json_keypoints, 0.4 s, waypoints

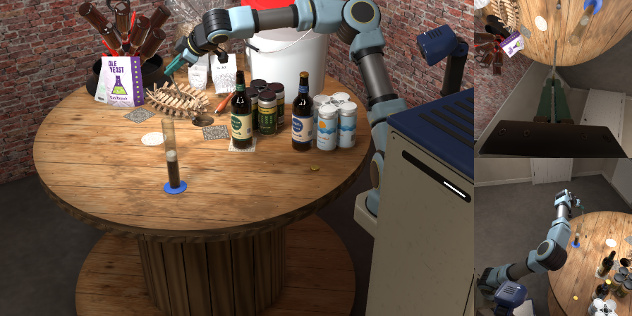R 495 -724 422, 34 -66 -67, 61 70 -37, 5. Camera 1017 716 1136, -37 -74 -56, -88 47 -4
{"arm": {"points": [454.1, -645.6, 502.7, 487.3, -733.1, 426.5, 502.5, -715.7, 417.3]}}

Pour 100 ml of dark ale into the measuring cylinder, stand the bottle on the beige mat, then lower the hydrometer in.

{"arm": {"points": [455.1, -654.2, 555.1, 493.5, -740.7, 480.7, 509.3, -728.7, 477.6]}}
